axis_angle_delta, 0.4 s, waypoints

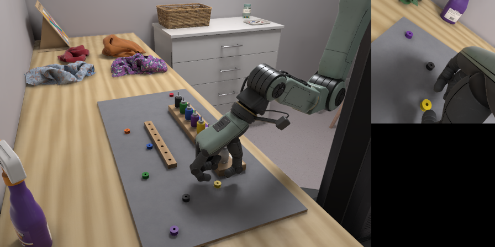R 615 207 30, 1 5 -100, 100 -1 1, 22, tips 22 26 130, 23 82 130, 8 53 90, -13 48 80. Camera 867 746 512, -26 -83 -48, -95 30 0

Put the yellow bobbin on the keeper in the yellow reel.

position: 0.0 0.1 -0.7; rotation: 0.23 -0.07 -0.97 0.9; gripper: 1.7; thumb: 0.0 0.4 -0.1; index: 0.0 -0.1 0.0; middle: 0.1 0.0 0.0
